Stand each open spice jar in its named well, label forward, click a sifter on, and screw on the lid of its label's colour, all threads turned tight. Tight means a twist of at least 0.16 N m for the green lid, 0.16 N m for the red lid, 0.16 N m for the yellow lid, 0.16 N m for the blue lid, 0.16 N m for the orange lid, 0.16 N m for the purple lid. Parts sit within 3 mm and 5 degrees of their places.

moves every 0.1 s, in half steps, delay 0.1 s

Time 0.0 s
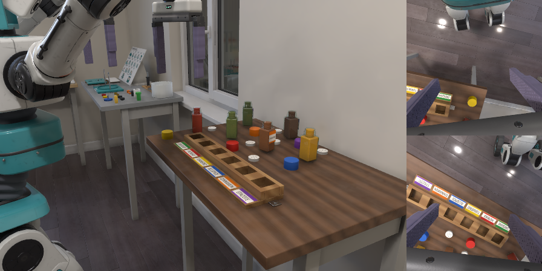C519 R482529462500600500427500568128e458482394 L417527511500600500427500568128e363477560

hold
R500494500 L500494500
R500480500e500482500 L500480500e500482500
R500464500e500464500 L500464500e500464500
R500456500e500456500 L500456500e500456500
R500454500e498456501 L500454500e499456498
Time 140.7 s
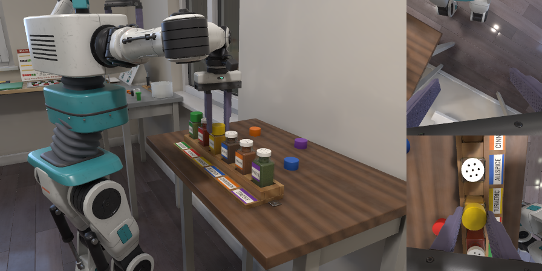C519 R508574485500600500404500473042e490504412 L422513589500600500410500543128e359469623

R500500500500502500518
hold
hold
hold
hold
hold
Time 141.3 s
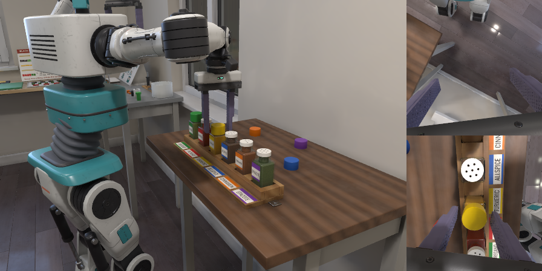C519 R508574485500600500404500474060e490504412 L422513589500600500410500543128e359469623

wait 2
R500490500
R500476500500498500500
R503452505500484500500
R506434513498466501500
R513440523498440501500
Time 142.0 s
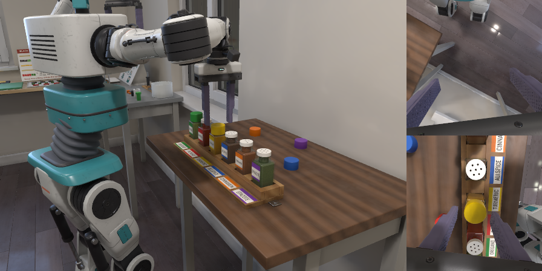C519 R508566486500600500406500465060e490504412 L422513589500600500410500543128e359469623

R518458531500418500500
R519478536500406500500
R519496536500400500500
R519514536500398500500
R520528537500400500500
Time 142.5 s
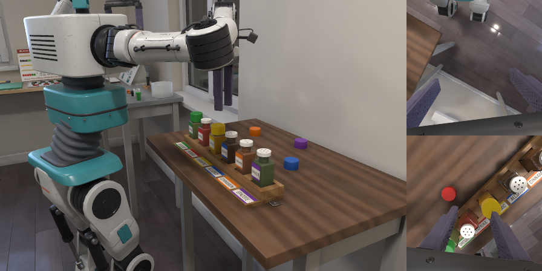C519 R513559494500600500463500407060e502508421 L422513589500600500410500543128e359469623

R520544537502400499500
R519556536502400499500
R519560536502400499500
R519562536502400499500
R517558534502406499500e520514527
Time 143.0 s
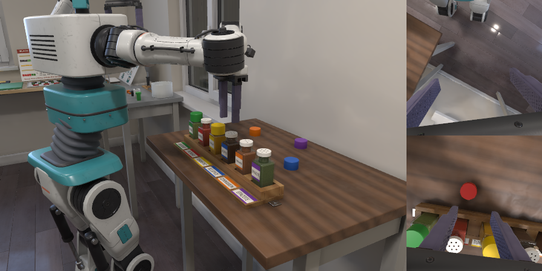C519 R518573505499600500555500416060e509513430 L422513589500600500410500543128e359469623

R516550528502418499500e515510526
R510532520502444499500e510508520
R504518509500472500500
R503506505502488499500
R501502502
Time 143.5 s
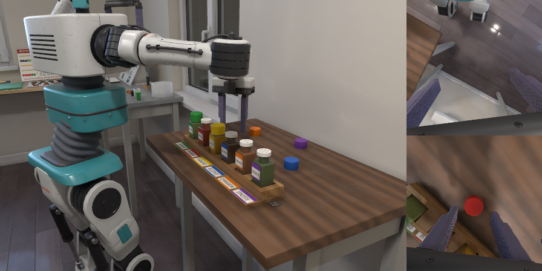C519 R521583510500600500590500457060e513516436 L422513589500600500410500543128e359469623

hold
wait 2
R500502500
R500512500
R500526500
R498548501
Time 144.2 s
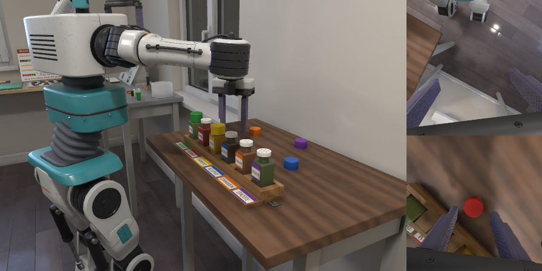C519 R521584510500600500591500458060e513516435 L422513589500600500410500543128e359469623

R498564501
R500552500
R500532500500500500476
R500514500
R500506500
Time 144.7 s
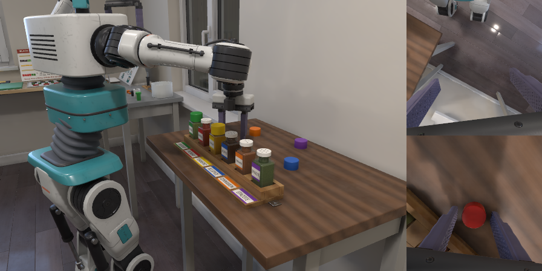C519 R521597511499600500591501458060e513519437 L422513589500600500410500543128e359469623

hold
hold
hold
R499492498500498500500
R499478498500492500500
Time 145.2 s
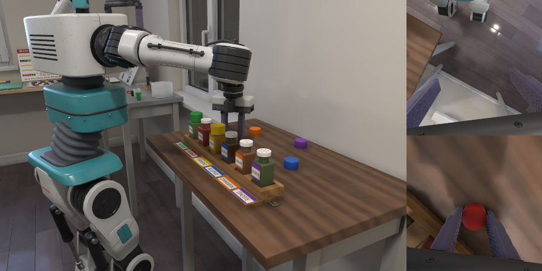C519 R521598511500600500591500458042e513519437 L422513589500600500410500543128e359469623

R493450497499472498500
R488422496500448500500
R482404495500424500500
R478400493498406501500
R477408491498400501500
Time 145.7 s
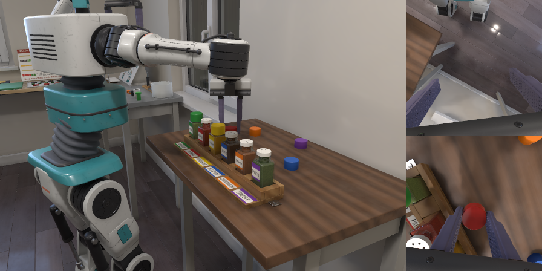C519 R519581510501600501600499495042e512515434 L422513589500600500410500543128e359469623

R477424491498400501500
R477452491498398501500
R478478493498398501500
R478494493498400501500
R477500491500400500500
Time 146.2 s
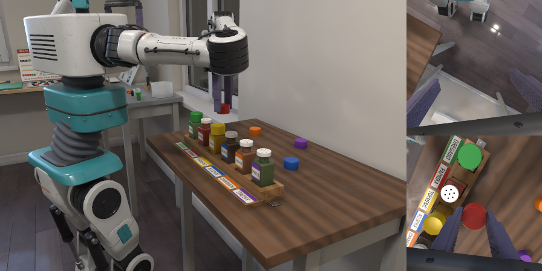C519 R513564507500600500560500580042e512513434 L422513589500600500410500543128e359469623

R476500492500398500500
R477500491498398501500
R477502491498400501500
R478502493501400502500
R478500493501398502500
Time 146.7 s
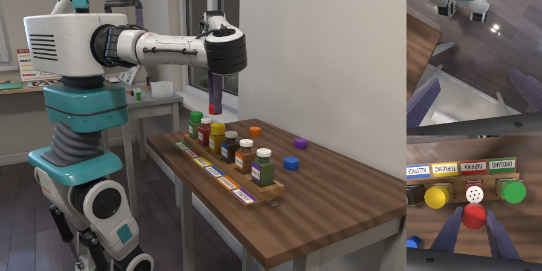C519 R506564505500600500468500595042e510512432 L422513589500600500410500543128e359469623

R477500491500400500500
R478504493500406500500
R481508493500418500500
R488512496500444500500
R493514497500470500500
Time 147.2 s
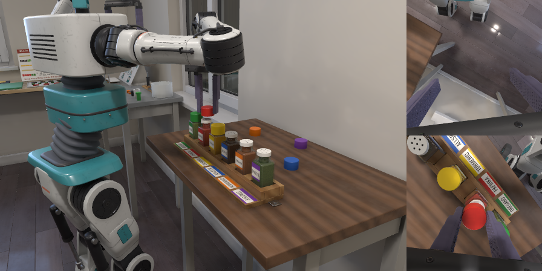C519 R500565503500600500406500533042e509511429 L422513589500600500410500543128e359469623

R499508498500488500500
R500502500
hold
hold
R500502500
R499506498
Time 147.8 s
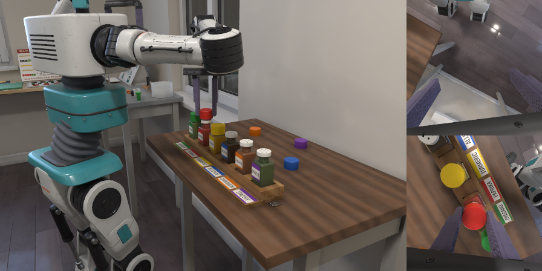C519 R499567502500600500402500520042e508511429 L422513589500600500410500543128e359469623

R499508498
R500508500
R500508500
R500508500
R500506500
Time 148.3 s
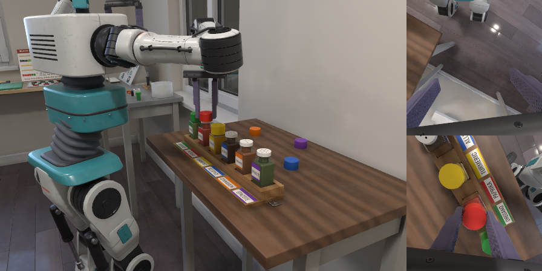C519 R499569502500600500402500520042e508511428 L422513589500600500410500543128e359469623

hold
hold
hold
R500506500
R500514500
R500516500
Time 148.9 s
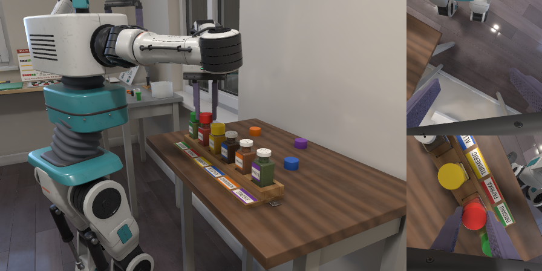C519 R499571502500600500402500520042e508511428 L422513589500600500410500543128e359469623

R500514500500506500500
R500510500500530500500
R500506500500558500500
R500504500500584500500
R500504500500604500500
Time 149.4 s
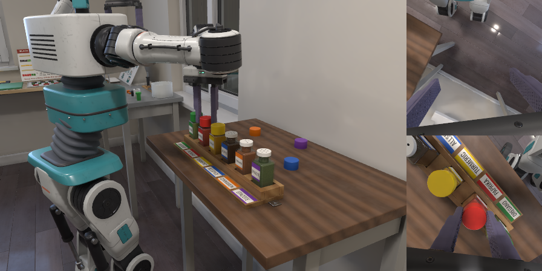C519 R499573502500600500413500549042e507511428 L422513589500600500410500543128e359469623

R498504501501612502500
R500504500502612499500
R500504500500612500500
R500504500501614502500
R500504500500614500500
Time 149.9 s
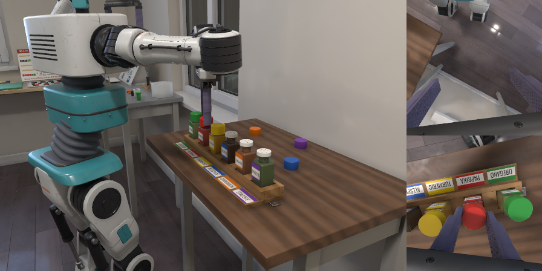C519 R499573502500600500500500600042e508512428 L422513589500600500410500543128e359469623

R498504501500612500500
R500504500500612500500
R499504498502612499500
R499504498502614499500
R500504500500614500500
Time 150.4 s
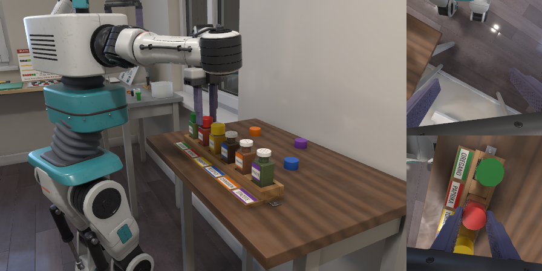C519 R499573502501600500588499548042e508512428 L422513589500600500410500543128e359469623

R500504500500612500500
R500504500500612500500
R499504498500612500500
R499504498500614500500
R499504498500614500500
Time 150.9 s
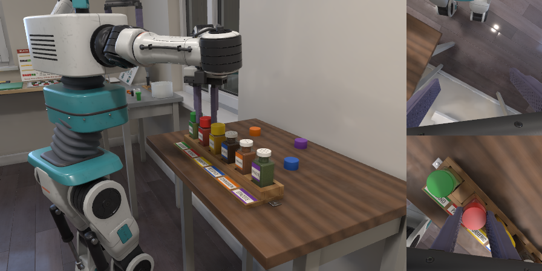C519 R499573502500600500584500446042e508512428 L422513589500600500410500543128e359469623

R497504499500612500500
R497504499498612501500
R498504501498612501500
R499504498498612501500
R499504498500614500500
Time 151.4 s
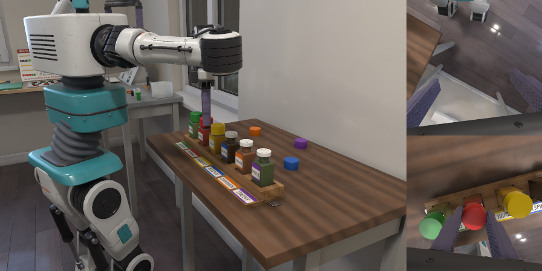C519 R499573502500600500493500400042e508512428 L422513589500600500410500543128e359469623

R497504499500614500500
R497504499500610500500
R497504499499594503500
R497504499499574503510
R497504499498542501507
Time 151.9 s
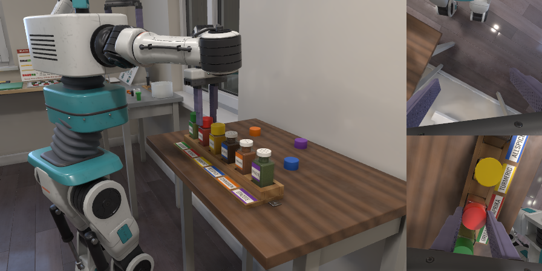C519 R500574502500600500414500450042e507512428 L422513589500600500410500543128e359469623

R497504499500514500500
hold
R500500500500496500500
R500498500498470501500
R501498502500440500500
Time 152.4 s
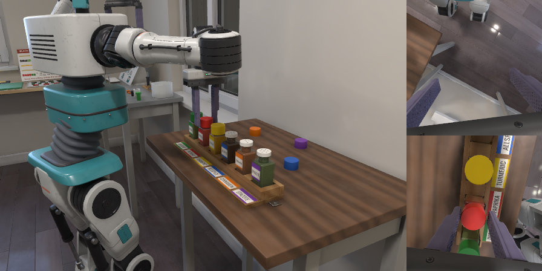C519 R499574502500600500410500456049e507512428 L422513589500600500410500543128e359469623

R500500500501412502500
R499500498500394500500
R500500500500388500500
R501500502500386500500
R501500502500386500500
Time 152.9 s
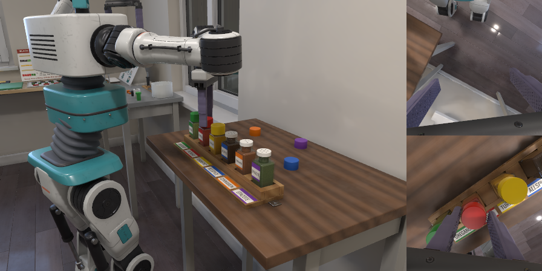C519 R499574502499600500480500402049e508512428 L422513589500600500410500543128e359469623

R500500500500386500500
R499500498500386500500
R500500500500386500500
R500500500500386500500
R500500500500390500500
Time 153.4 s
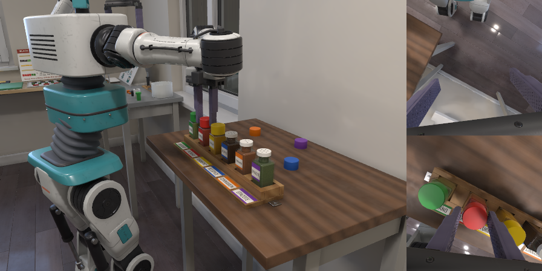C519 R499574502500600499578500438049e508513428 L422513589500600500410500543128e359469623

R502500499500404500500
R502500499500426500488
R500500500500458500500
hold
hold
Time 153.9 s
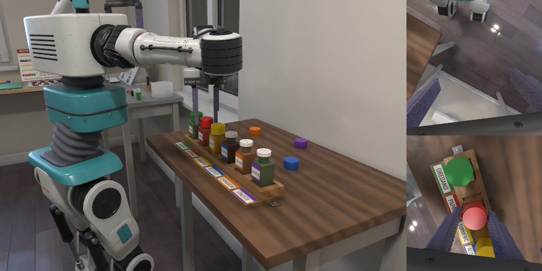C519 R499574502500600499600500500049e508513428 L422513589500600500410500543128e359469623

hold
hold
R500502500500504500500
R500502500500528500500
R500502500501554502500
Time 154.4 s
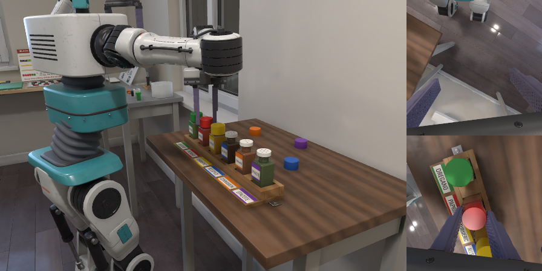C519 R499574502501600499600499491042e508513428 L422513589500600500410500543128e359469623

R500502500501578502500
R500502500500596500500
R497502499500602500500
R499502498500604500500
R500502500500604500500
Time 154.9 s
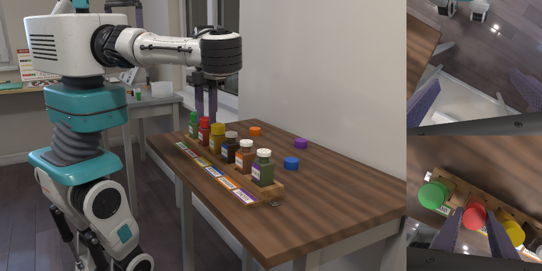C519 R499574502500600500564500423042e508512428 L422513589500600500410500543128e359469623

R500502500500602500500
R500502500500602500500
R499502498500604500500
R499502498498604501500
R500502500498600501500
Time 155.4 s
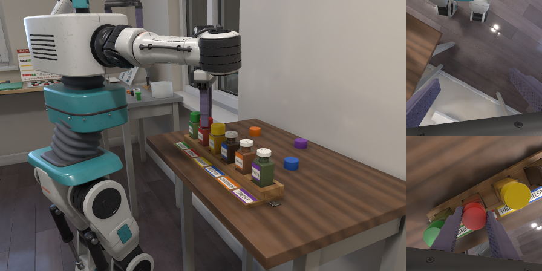C519 R499574502500600501471501404042e507512427 L422513589500600500410500543128e359469623

R499502498498586501500
R499502498498570501500
R499502498498546501500
R499502498500526500500
R499500498500512500500
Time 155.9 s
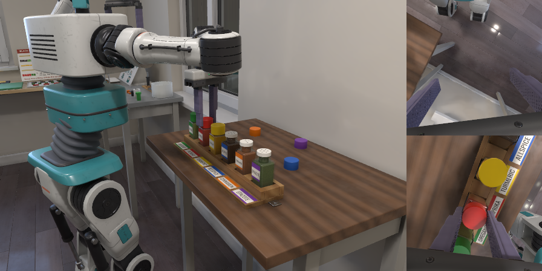C519 R499574503500600500421500439043e507512428 L422513589500600500410500543128e359469623

hold
R499500498498502501500
hold
hold
R499500498498502501518
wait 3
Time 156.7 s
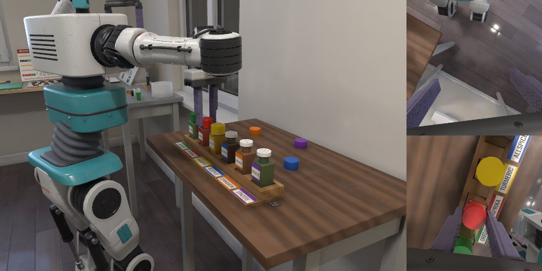C519 R499574503500600500419500442046e508512428 L422513589500600500410500543128e359469623

hold
hold
hold
hold
R502490499
R502476499
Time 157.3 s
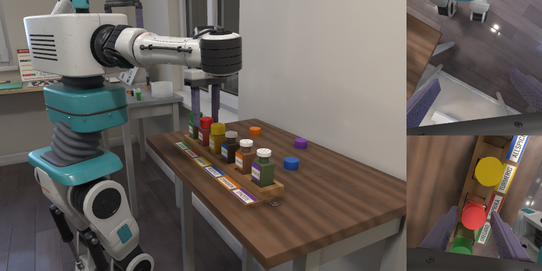C519 R499574502499600500418499442060e508513428 L422513589500600500410500543128e359469623

R501460502
R504452507500496500500
R525464524500484500500
R547486546500470500500
R569500565500456500500e539548582
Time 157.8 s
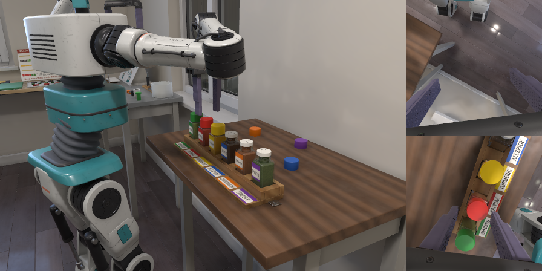C519 R502564505499600500422500438060e511515432 L422513589500600500410500543128e359469623

R583508579500446500500e538530587
R590522587501442497500e533512586
R592538590501442497500e527506581
R592550590501440497500e520512582
R594558589502442496500
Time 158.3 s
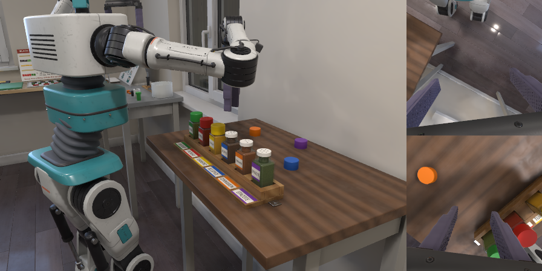C519 R526570529498600499466498406060e521524460 L422513589500600500410500543128e359469623

R588558583503446498500
R578550571502452496500
R553534549502468496500
R529518526502482496500
R514508510
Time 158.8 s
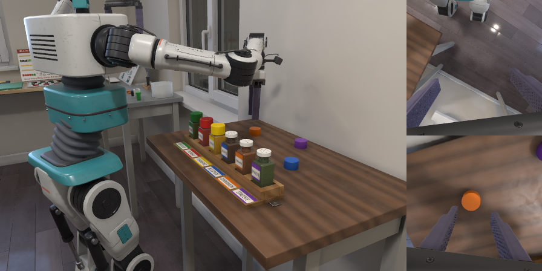C519 R545582547498600499506499400060e522527477 L422513589500600500410500543128e359469623

hold
hold
hold
hold
R500502500
R500512500
